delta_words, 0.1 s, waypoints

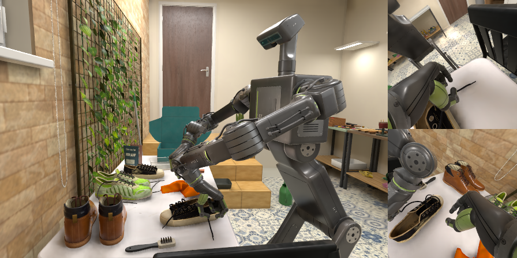R -44 326 962, 17 93 -32, -87 -1 -49, 5, tips 15 32 124, 15 61 125, 6 43 75, -10 40 66, -21 39 60. L 72 426 790, 2 99 -16, -100 1 -3, 6, tips 18 -31 106, 18 -63 108, 7 -43 74, -10 -40 66, -22 -39 60. Base. Camera 467, 0 13 99, 100 -2 0

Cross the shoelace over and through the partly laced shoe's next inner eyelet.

R right 0 tipaway 0 close 1t500500500i500500500m500500500r500500500l500500500 L left 4 down 40 near 6 tipnear 3 cw 1 open 1t500500500i500501499m500500500r500500500l501500499 B499500500
